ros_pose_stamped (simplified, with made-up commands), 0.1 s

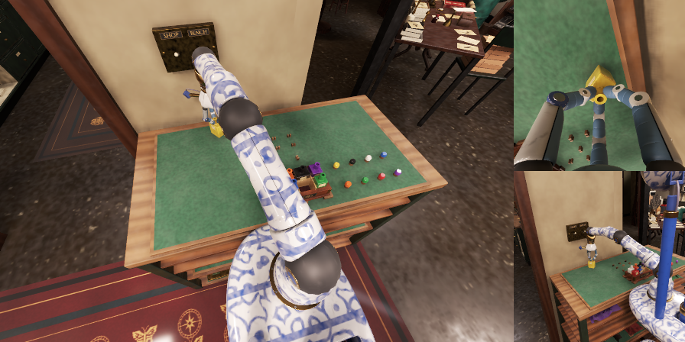R 692 130 94, 7 2 -100, 63 -77 3, 12, tips 0 -14 146, 13 8 146, -11 6 146. Base. Head -15 55. Camera 10 132 661, 55 -15 -82, -26 -97 0
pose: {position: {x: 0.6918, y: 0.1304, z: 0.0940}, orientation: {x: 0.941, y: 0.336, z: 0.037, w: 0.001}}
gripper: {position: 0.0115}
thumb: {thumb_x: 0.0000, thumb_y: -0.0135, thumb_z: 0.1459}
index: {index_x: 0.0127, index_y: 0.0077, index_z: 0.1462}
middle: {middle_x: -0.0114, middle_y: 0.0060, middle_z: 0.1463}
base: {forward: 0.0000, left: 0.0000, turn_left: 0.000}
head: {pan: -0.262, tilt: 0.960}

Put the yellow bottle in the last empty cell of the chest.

pose: {position: {x: 0.6922, y: 0.1306, z: 0.1110}, orientation: {x: 0.941, y: 0.336, z: 0.037, w: 0.001}}
gripper: {position: 0.0001}
thumb: {thumb_x: 0.0000, thumb_y: -0.0060, thumb_z: 0.1424}
index: {index_x: 0.0029, index_y: 0.0014, index_z: 0.1403}
middle: {middle_x: -0.0005, middle_y: 0.0002, middle_z: 0.1405}
base: {forward: 0.0000, left: -0.0001, turn_left: 0.000}
